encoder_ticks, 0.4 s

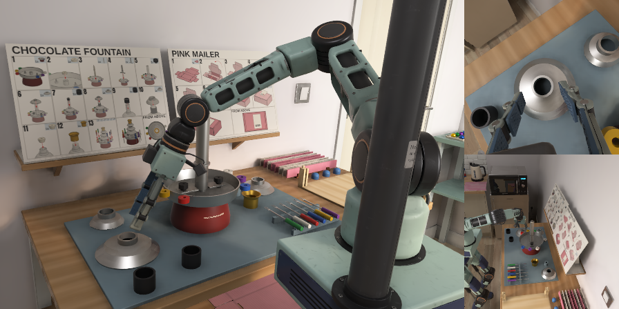R joints 24 60 71 115 -67 35 0, 440 332 948, 8 44 -89, 98 -17 0, 63. Torso joints 402. Base. Camera -390 497 1358, 86 -42 -29, -42 -90 5
2317,2726,2855,3353,1282,2450,2049,63,402,0,0,2048

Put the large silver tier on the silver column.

2312,2733,2851,3347,1281,2450,2041,63,402,0,0,2048
